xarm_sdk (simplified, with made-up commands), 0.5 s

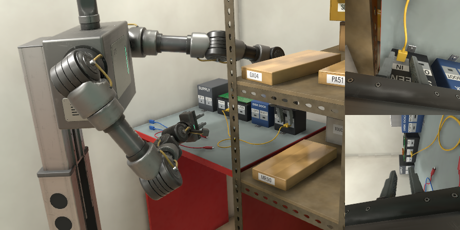R 364 266 129, 43 90 -6, 16 -15 -98, 26. L 707 368 69, 16 16 -97, -70 71 1, 35. Base. Camera 449 -1301 698, -12 94 -32, 99 10 -9
right.set_servo_cartesian([364.2, 265.7, 129.1, -93.7, -12.2, -24.9])
right.set_gripper_position(197)
left.set_servo_cartesian([707.1, 368.1, 69.2, 179.6, 13.0, -135.7])
left.set_gripper_position(267)
base.move(0.0, 0.0, 0.0)

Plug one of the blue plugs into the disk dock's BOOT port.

right.set_servo_cartesian([364.4, 261.1, 129.8, -94.3, -6.9, -26.5])
left.set_servo_cartesian([643.0, 399.7, 100.9, 175.5, 10.2, -116.0])
left.set_gripper_position(182)
